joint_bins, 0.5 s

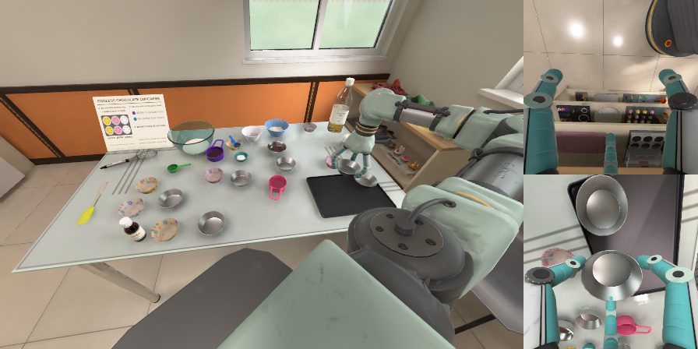R joints 71 105 -77 101 124 -100 -76, 256 -623 97, 0 -1 -100, -22 97 -1, 81, tips 0 -48 147, 42 24 146, -42 25 146. L joints 93 132 -82 114 -132 125 -153, 69 626 137, 0 0 -100, -1 -100 0, 142, tips 0 82 147, 71 -41 147, -71 -41 147. Torso joints 268. Base. Head -40 45. Camera 86 -46 547, 54 -46 -70, -64 -77 1

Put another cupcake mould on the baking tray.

128 128 130 131 128 126 132 119 128 128 128 127 129 128 128 128 128 128 127 126 125 128 127 127 255 128 128 128 128 128 128 128 128 128 128 130 134 126 128 128
